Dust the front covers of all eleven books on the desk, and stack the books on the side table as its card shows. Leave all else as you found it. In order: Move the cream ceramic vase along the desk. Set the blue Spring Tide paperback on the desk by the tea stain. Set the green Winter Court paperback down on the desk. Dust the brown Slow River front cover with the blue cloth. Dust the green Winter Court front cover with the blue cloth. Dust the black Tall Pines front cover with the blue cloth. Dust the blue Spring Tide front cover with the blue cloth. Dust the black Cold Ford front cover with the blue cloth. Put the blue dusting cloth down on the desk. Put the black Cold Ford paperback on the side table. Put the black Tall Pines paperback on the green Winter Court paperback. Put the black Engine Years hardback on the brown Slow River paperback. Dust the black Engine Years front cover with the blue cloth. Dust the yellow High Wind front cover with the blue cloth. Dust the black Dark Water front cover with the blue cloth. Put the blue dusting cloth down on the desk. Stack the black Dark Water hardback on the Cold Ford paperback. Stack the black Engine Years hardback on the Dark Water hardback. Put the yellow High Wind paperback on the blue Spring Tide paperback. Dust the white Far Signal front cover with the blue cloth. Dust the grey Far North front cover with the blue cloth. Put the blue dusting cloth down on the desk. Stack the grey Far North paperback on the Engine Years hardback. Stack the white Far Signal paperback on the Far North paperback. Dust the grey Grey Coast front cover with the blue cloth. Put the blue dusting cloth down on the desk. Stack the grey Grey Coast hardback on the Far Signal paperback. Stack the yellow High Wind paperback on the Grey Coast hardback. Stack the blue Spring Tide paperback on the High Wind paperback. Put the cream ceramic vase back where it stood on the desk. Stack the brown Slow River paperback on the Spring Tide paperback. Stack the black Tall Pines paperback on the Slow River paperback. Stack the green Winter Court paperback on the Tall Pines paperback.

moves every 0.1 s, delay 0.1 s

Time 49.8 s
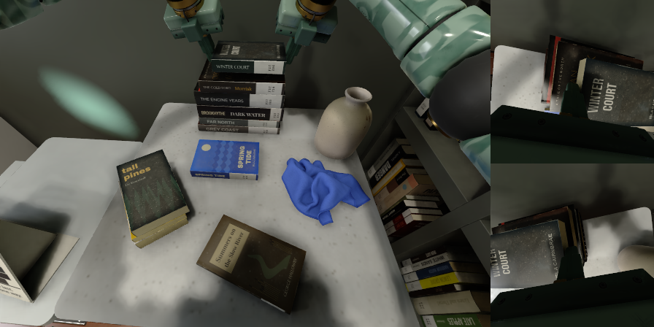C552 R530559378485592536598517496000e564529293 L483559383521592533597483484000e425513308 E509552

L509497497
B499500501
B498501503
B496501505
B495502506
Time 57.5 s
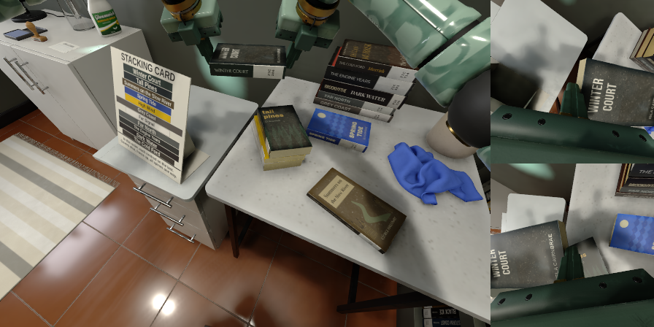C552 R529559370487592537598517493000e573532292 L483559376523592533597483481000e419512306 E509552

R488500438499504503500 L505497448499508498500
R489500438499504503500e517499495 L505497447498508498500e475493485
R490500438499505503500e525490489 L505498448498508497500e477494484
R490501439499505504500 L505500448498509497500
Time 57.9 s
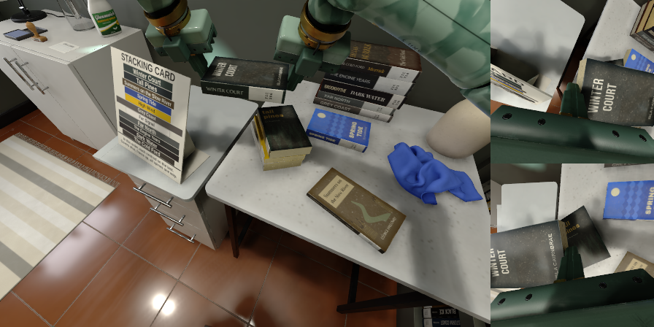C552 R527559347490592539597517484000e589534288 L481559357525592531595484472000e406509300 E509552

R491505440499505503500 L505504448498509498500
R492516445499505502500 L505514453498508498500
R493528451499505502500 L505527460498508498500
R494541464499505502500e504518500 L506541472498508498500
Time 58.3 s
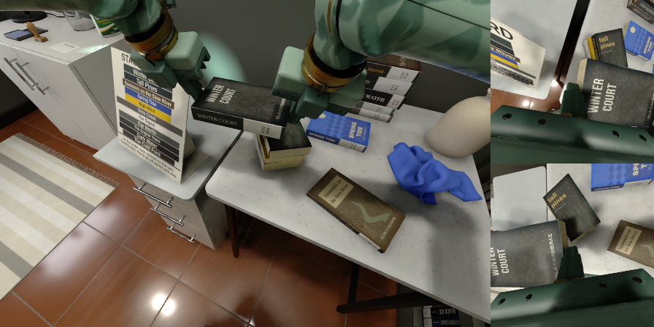C552 R525562323493591540595518475000e597527284 L480562338528592528591483463000e398509294 E509552

R496550475500505502500e501530502 L507550482498507498500
R497554482500504502500e501537501 L507555487498506498500
R497554485500504502500e499539500 L506555489499506498500
R496553486500503502500e497539498 L506554490499506498500
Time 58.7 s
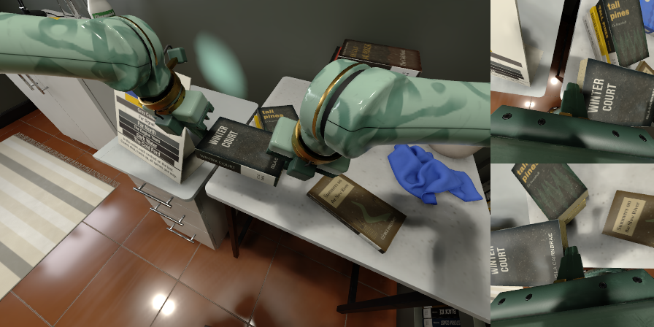C552 R524582311496592540593519467000e598537284 L481582330531592524588482455000e395518296 E509552

R496550488500503501500e497539496 L505551491499505499500
R497538493e498531495 L505539493
R497525497 L504526494
R497512499 L504512496
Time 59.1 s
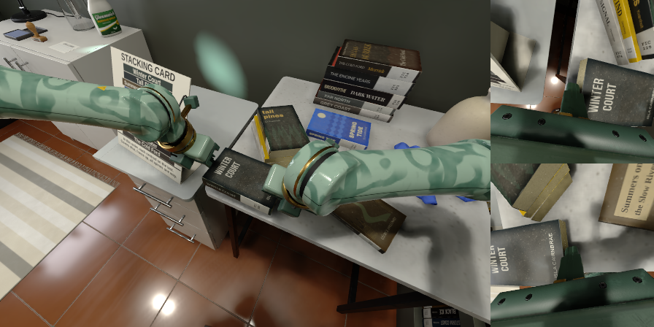C552 R524603307498592539591518463000e597552282 L482602328533592522585482450000e397529299 E509552

L503503497
hold
hold
R497499500 L504500497
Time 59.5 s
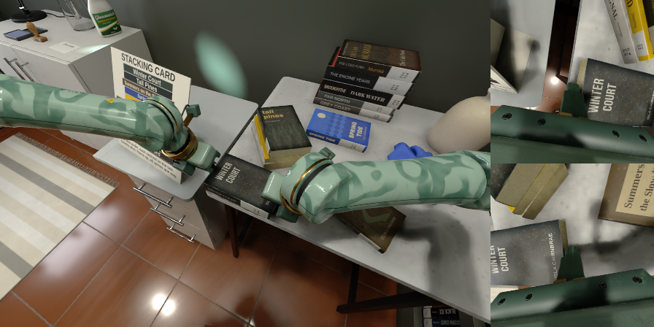C552 R524606306498592539591518463000e597554282 L482606328533592522585482451000e397531300 E509552

R497501500 L504502497
R497503501 L504503497
R497504501 L503504497
R497504501 L503504497
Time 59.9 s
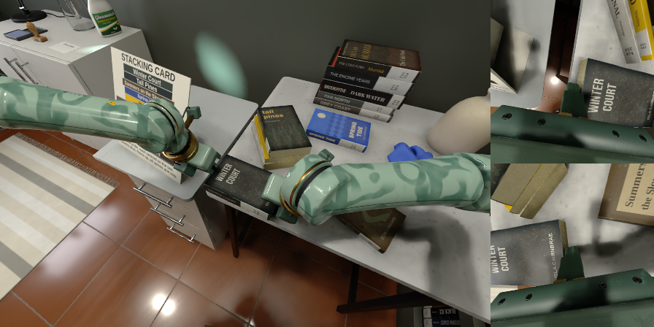C552 R524608306498592539591518463000e597555282 L482607328532592522585482451000e397532300 E509552

R499499500500500501500 L500498499500500500500
R499498500
L501497500
hold
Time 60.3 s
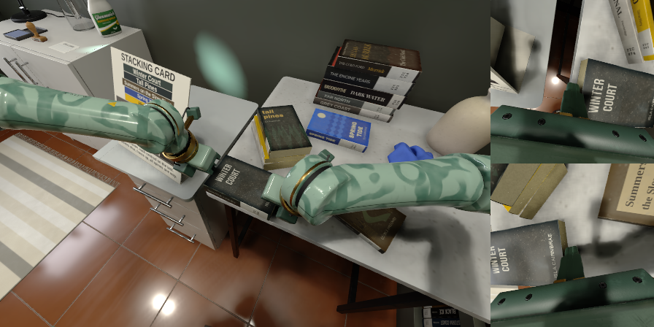C552 R524608306498592539591518462000e597555281 L482608328532592523585483451000e397532300 E509552

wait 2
R500498499502499501500 L499498500
R502498498 L497498501
R505499496 L494498502
R507500496 L492499503
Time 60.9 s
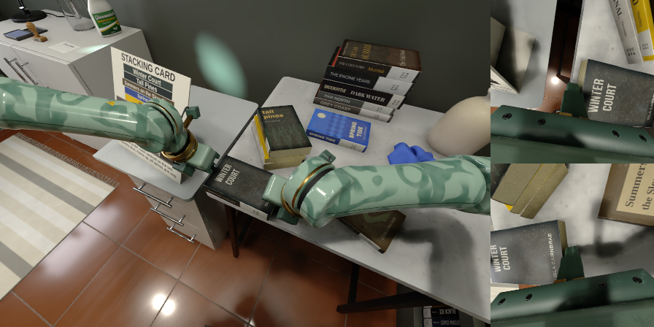C552 R524607306497591540591520463000e598556281 L481607328532592522585482450000e397532300 E509552

R505500497
hold
hold
hold
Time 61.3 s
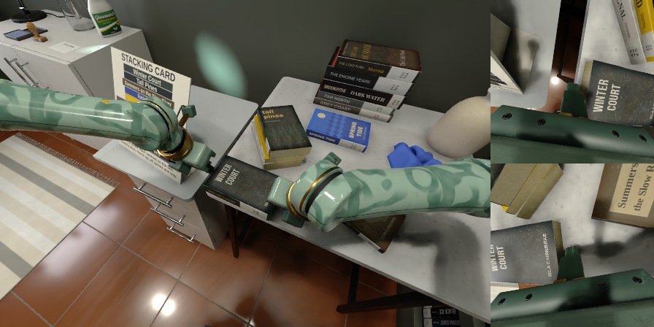C552 R526607305496591541591520464000e600556280 L479607329533592522585482451000e395533299 E509552

R501492500 L499492500
R502483500 L499483500
R504473500499501500500 L499472500
R509469500498501500510 L498468500500499500500
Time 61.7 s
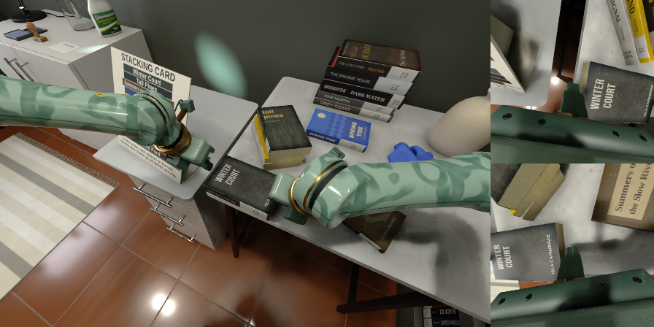C552 R527603305496591540591520463000e601553280 L479603329533592522585482451000e394531298 E509552

R521476504497500499500 L497473500499498500500
R534486508496500499513 L496483499499497500500
R545493511494501500500 L495488499499496500500
R550495512493501500510 L494490499499495500500
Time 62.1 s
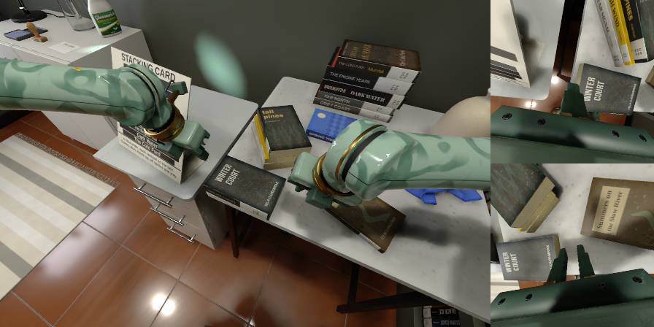C552 R537594307497593536591518462019e608546277 L478593329532592523587482454000e393526296 E509552

R552496512493501499500 L494490499499495501500
R552496513494501499509 L494490499499495501500
R552496513494501499500 L494490499499495500500
R553496513493501498510 L493491499499495500500
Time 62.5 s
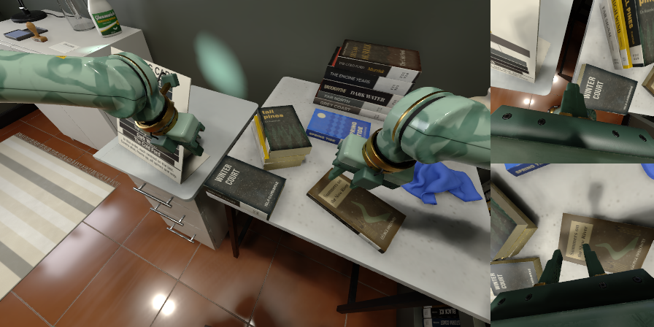C552 R559593312497596526590514459038e622544263 L475589329530593524590481460000e391523294 E509552

R553495513493501498500 L493490499499496500500
R553495513493501499510 L494490499499495500500
R552495513494501499500 L494490499499495501500
R552495513494501499510 L494490499499495501500
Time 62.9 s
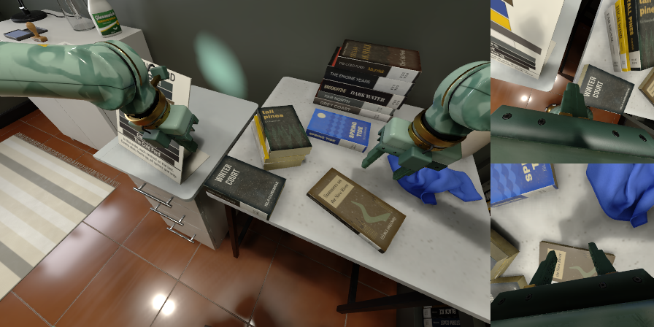C552 R582591317498599516590509457058e628542254 L472585329528593525593481467000e389521292 E509552

R553496512493500499500 L493491499499495500500
R553496512493501498509 L493490499499495500500
R551495512494501498500 L494491499499496500500
R547495512494501498503 L494491499499496500500
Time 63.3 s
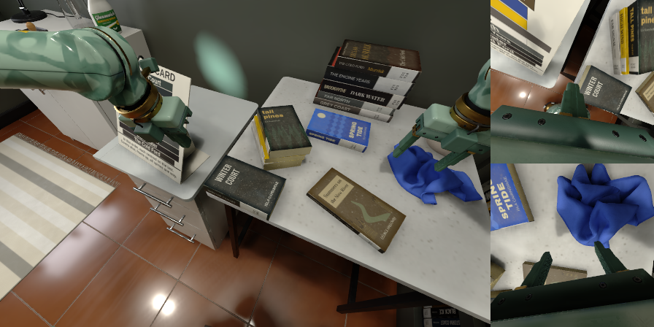C552 R604589322499600506590504456077e629541251 L469581329525593525595481474000e388519290 E509552

R536496509495501499500 L495493499499497500500e498493497
R524498506497500499500 L497495499500498501500
R512498503
L500499499500499500500
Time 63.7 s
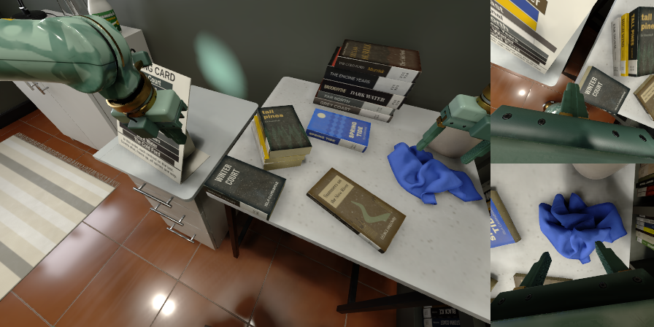C552 R618588325499600500590501456080e628540254 L468579328524594526596481478000e387517289 E509552

hold
hold
R501506499
R503513499
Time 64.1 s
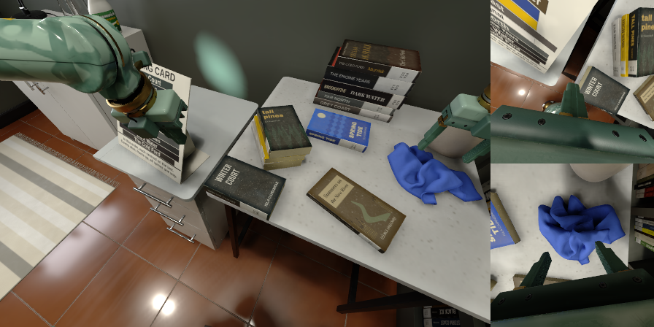C552 R618588325500600500590500456080e628540254 L468579328524594526596481479000e387517289 E509552

R505523498
R505530498
R504532498
R502529499
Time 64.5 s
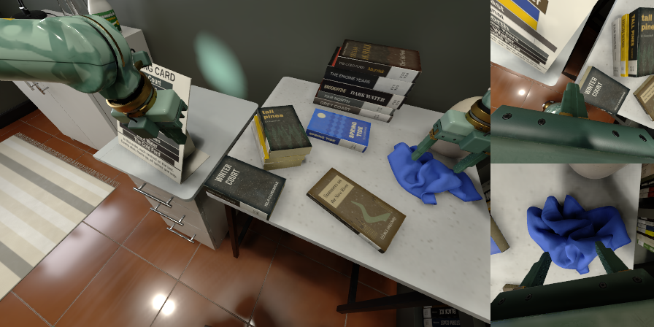C552 R620599325500600500590500455080e628544253 L468579328524594526596481479000e387517289 E509552

R500523499
R500516500
R500508500
hold
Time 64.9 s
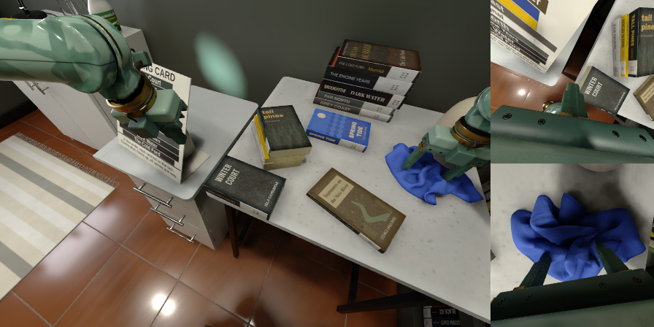C552 R620607325500600500590500455080e627548253 L468579328524594526596481479000e387517289 E509552

L500500500
R499502499500500500490
R499503499500500500490
R500503500500500501490
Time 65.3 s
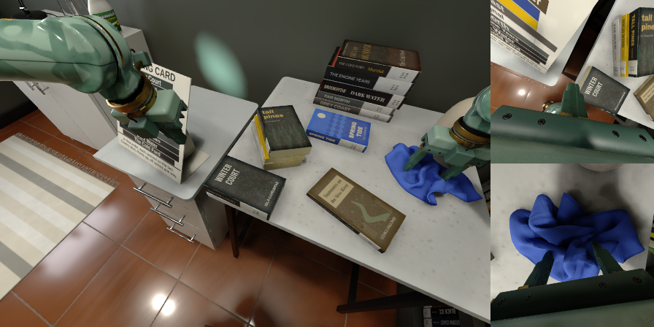C552 R620607325501600500589499455070e627548253 L468579328524594526596481479000e387517289 E509552

R500502500500500501490
R499502500501500501490
R499503499501500501490
R499503499500500501490
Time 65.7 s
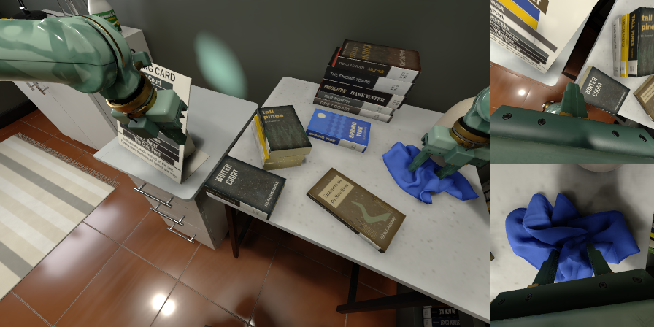C552 R620607325501600500589499455050e627548253 L468579328524594526596481479000e387517289 E509552

R499503499500500501490
R499503500500500501490
R499503500500500501490
R499503499500500501490
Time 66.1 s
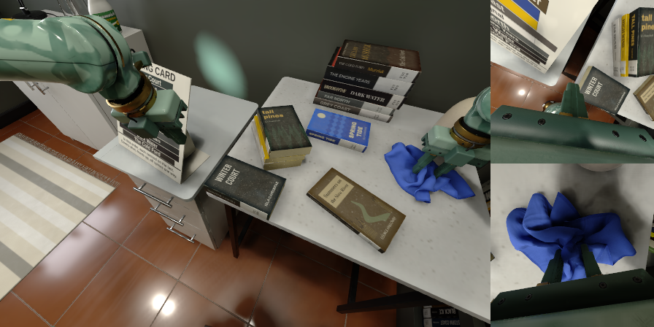C552 R620607325501600500589499455031e627548253 L468579329524594526596481479000e387517289 E509552

R499503499500500501490
R499503499500500500490
R499503499500500500490
R500503499500500501493
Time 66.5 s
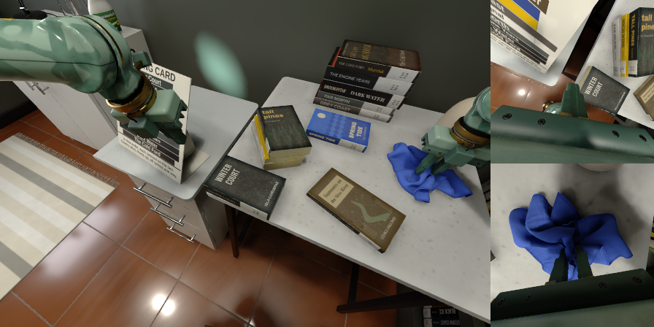C552 R620607325501600500589499455015e628548253 L468579329524594526596481479000e387517289 E509552

R500503499500500501493
R500503499500500500494
R500503499499500500495
R500503499499500500495
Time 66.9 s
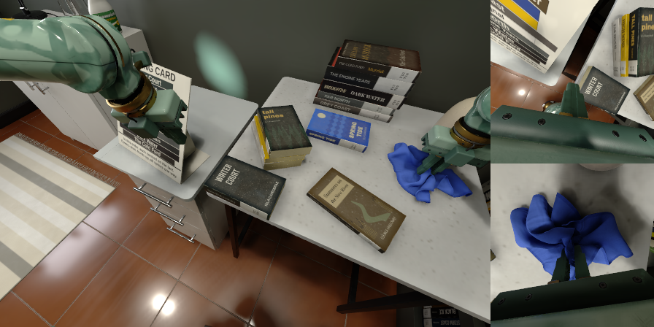C552 R620607325500600501589500455010e628548253 L468579328524594526596481479000e387517289 E509552

R500503499500499500495
R500503499500499500495
hold
hold
hold
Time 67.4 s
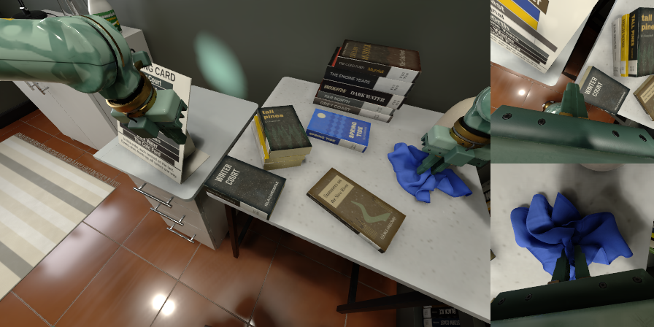C552 R620607325500600500590500456010e628548253 L468579328524594526596481479000e387517289 E509552

hold
R501498499
R501492499
R500480499
R499469499
R500464499500501500500
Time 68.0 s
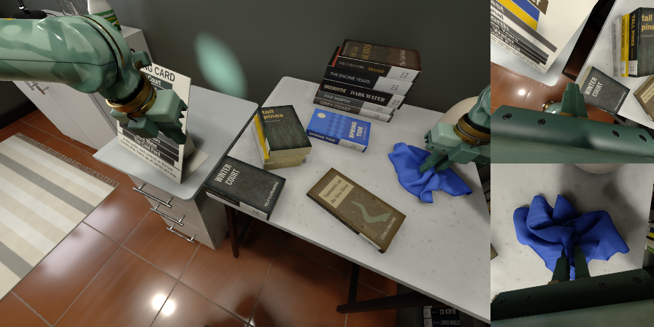C552 R620604325500600500590500456009e628546253 L468579328524594525596481479000e387517289 E509552

R501466500
R500473500
R500483500
R500492499
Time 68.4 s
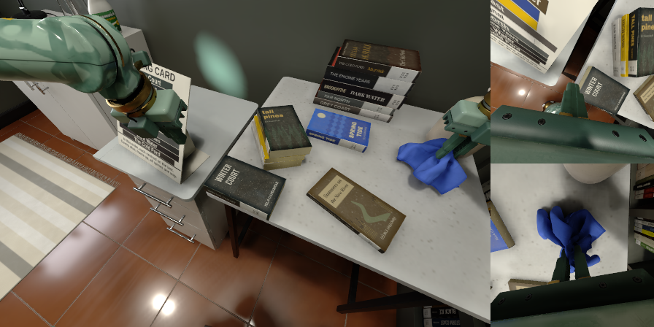C552 R620590325500600500589500455009e628541253 L468579328524594526596481479000e387517289 E509552

hold
hold
hold
hold
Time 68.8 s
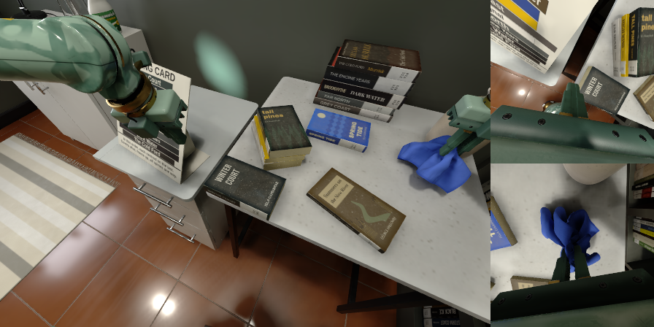C552 R620588325500600500589500455009e628540253 L468579328524594526596481479000e387517289 E509552

hold
hold
hold
hold
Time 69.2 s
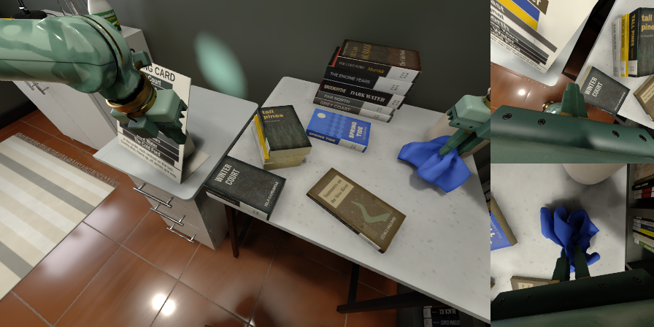C552 R620588325500600500589500455009e628540253 L468579328524594526596481479000e387517289 E509552

hold
hold
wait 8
R492499498
R483499497
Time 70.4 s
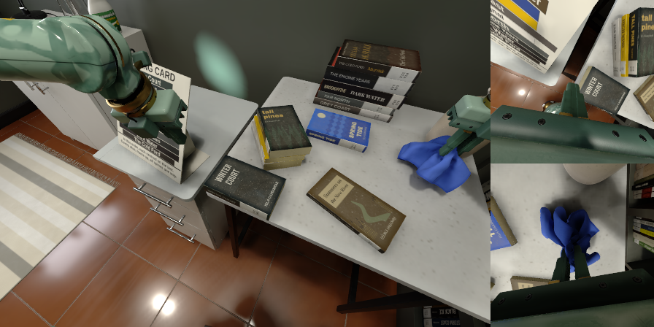C552 R620588325500600500589500455009e628540253 L468579328524594526596481479000e387517289 E509552

R470499494
R459498492
R451498490
R448499490 L500499500
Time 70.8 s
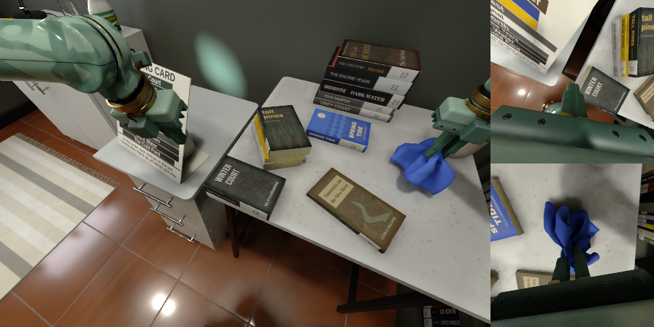C552 R609588323501600500589500455009e628540254 L468579328524594525596481479000e387517289 E509552

R448499490499500501500
R448499490
R448498490
R448499489
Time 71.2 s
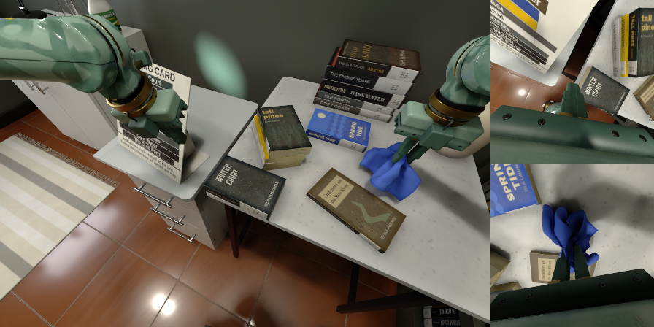C552 R587588320501600500589499455009e625538259 L468579329524594525596481479000e387517289 E509552

R448499490
R449499490 L501500500
R452499490e480499522
R457501491
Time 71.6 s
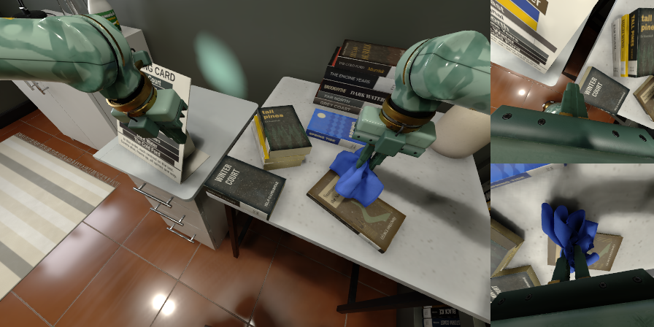C552 R565587316501600500589499455009e618536268 L468579329524594526596481479000e387517289 E509552

R468510494
R479520496
R490528498
R497530499
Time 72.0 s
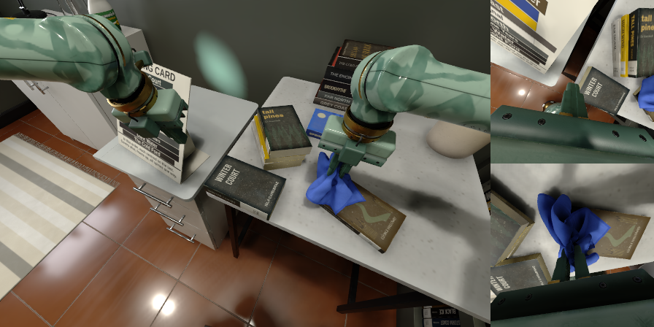C552 R551592314501600500589499455009e611538275 L468579329524594526596481479000e387517289 E509552

R500525499
R500518499
R500509499
R501503500
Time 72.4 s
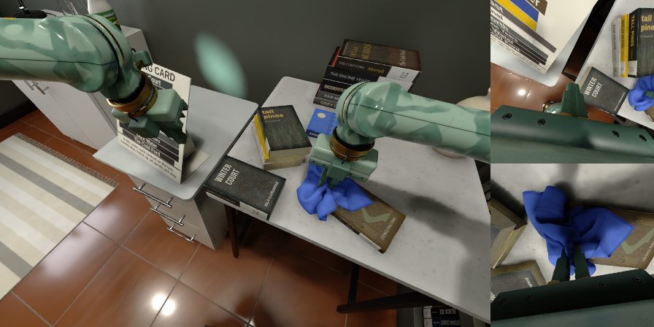C552 R550602313500600500589499455009e610545275 L468579329524594526596481479000e387517289 E509552

hold
hold
hold
R502501497
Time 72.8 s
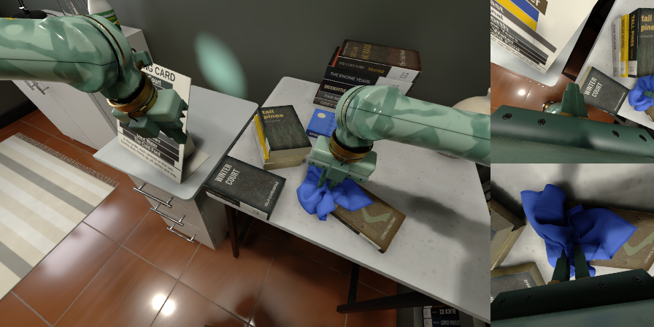C552 R550603314500600500589500455009e611545275 L468579329524594526596481479000e387517289 E509552

R516501484
R532501468500500501500
R541501458
R542501455
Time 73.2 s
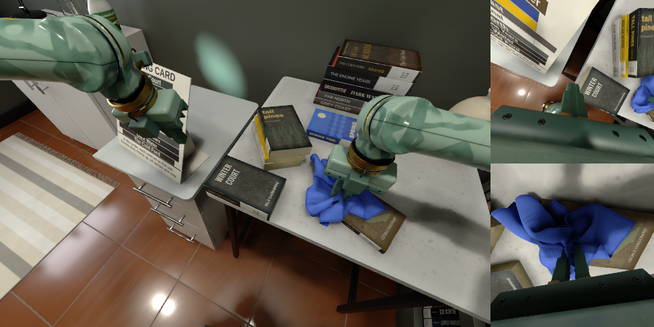C552 R558603305500600501589501455009e617545268 L468579329524594525596481479000e387517289 E509552

R541501455
R541501459
R540502484
R535502514
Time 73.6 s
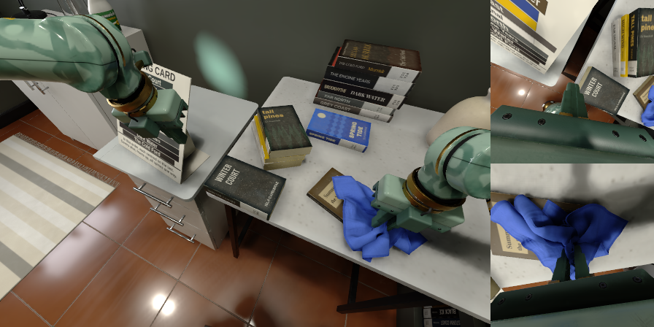C552 R575603288500600501589501455009e631544246 L468579329524594526596481479000e387517289 E509552

R509501534
R480501541
R463501543
R459501543
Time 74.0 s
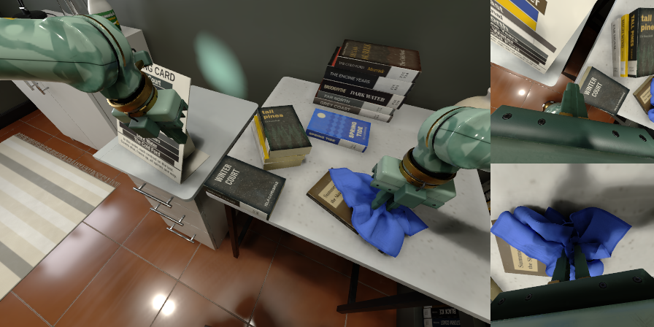C552 R575603302500600499589500455009e629544250 L468579329524594526596481479000e387517289 E509552

R459501543
R460500541
R464501519501499500500
R470501493
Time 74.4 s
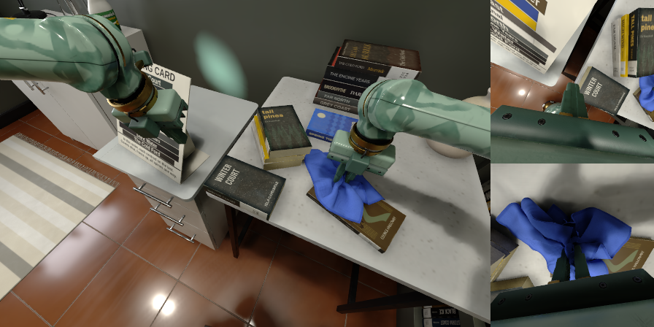C552 R559603319500600499589499455009e615545270 L468579329524594526596481479000e387517289 E509552

R475501478
R479501475
R499501469
R523501461
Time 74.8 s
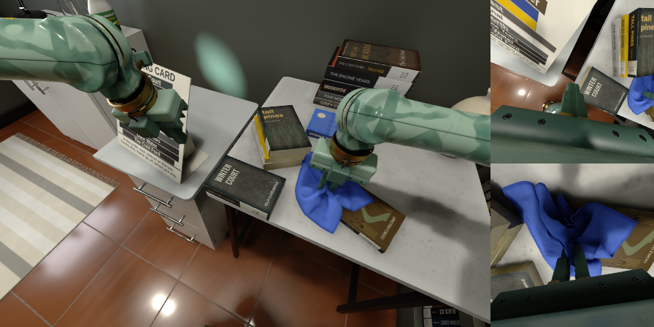C552 R550603311501600501590500456009e611545274 L468579329524594526596481479000e387517289 E509552

R538501455
R541501455
R541501456
R540501459
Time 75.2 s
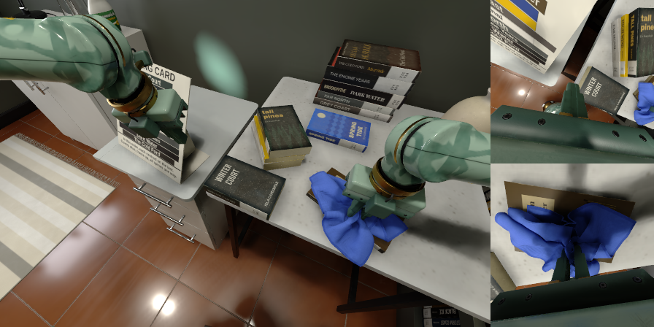C552 R564603294500600501590500456009e625544259 L468579329524594525596481479000e387517289 E509552

R537502481
R533502509
R532501526
R529501531
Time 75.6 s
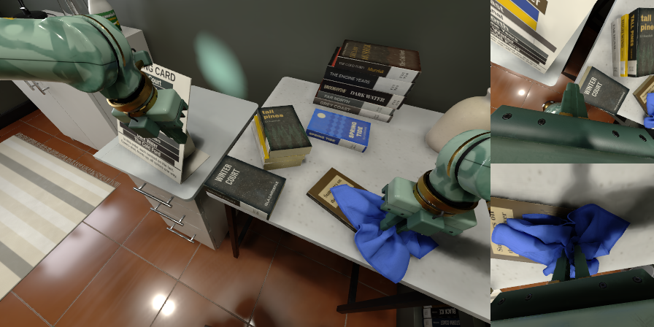C552 R579603290500600500590500456009e633543243 L468579329524594526596481479000e387517289 E509552

R507501535
R479501540
R462501543
R458501543
